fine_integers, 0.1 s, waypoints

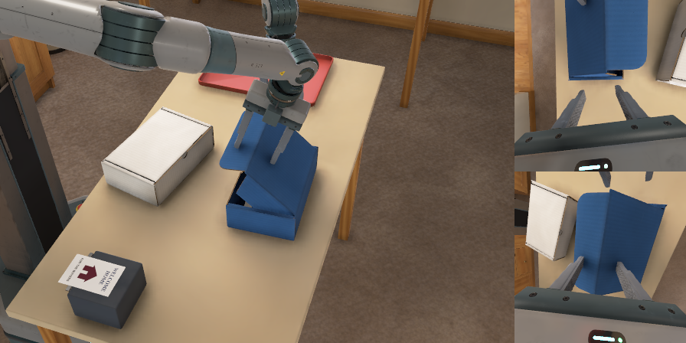R 651 -44 176, -31 -1 -95, 95 3 -31, 76. L 658 142 135, 10 -22 -97, -99 -15 -7, 70. Base. Camera 967 -1016 1106, -22 68 -70, 95 30 -1
65059,-4415,17554,-20225,-20826,3376,7638,65794,14229,13517,22863,-19809,3368,6966,0,0,0

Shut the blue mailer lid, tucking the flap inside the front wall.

65073,-4425,17500,-20222,-20833,3379,7639,68108,11700,8612,21584,-20984,1940,6966,-6,4,9
